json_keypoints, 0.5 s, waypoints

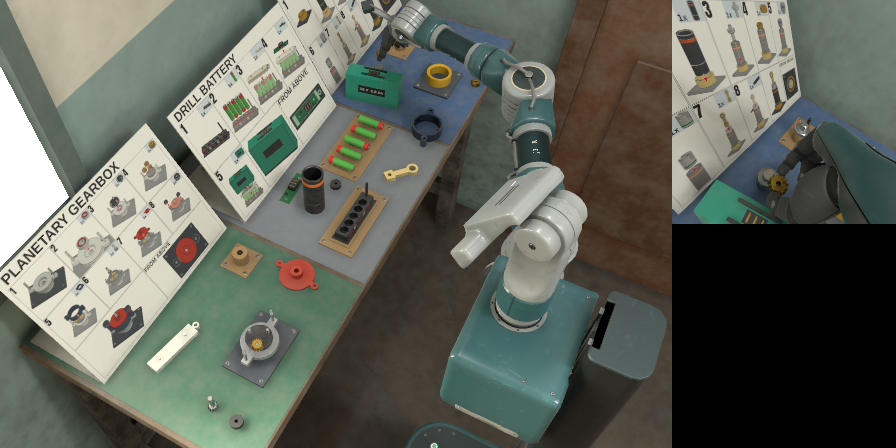R 595 -688 128, 34 9 -94, 24 -97 0, 11, tips 15 27 124, 15 63 126, 6 44 66, -10 41 59, -21 40 53. Base. Camera 39 548 1265, 29 -51 -81, -88 -47 -2
{"arm": {"points": [554.3, -698.0, 240.8, 591.1, -672.6, 128.3, 598.6, -703.0, 128.3], "thumb": [14.7, 27.0, 124.0], "index": [15.1, 62.6, 125.9], "middle": [6.3, 44.1, 66.5], "ring": [-9.7, 41.0, 59.2], "little": [-21.3, 40.3, 53.5]}, "base": [0.0, 0.0, 0.000]}

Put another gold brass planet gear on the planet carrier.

{"arm": {"points": [540.4, -609.4, 273.2, 574.8, -583.9, 160.6, 582.6, -602.4, 160.6], "thumb": [15.8, 35.0, 123.0], "index": [16.1, 54.6, 123.9], "middle": [6.2, 44.0, 66.8], "ring": [-9.7, 42.0, 58.2], "little": [-20.7, 39.5, 54.0]}, "base": [0.0, 0.1, 0.000]}
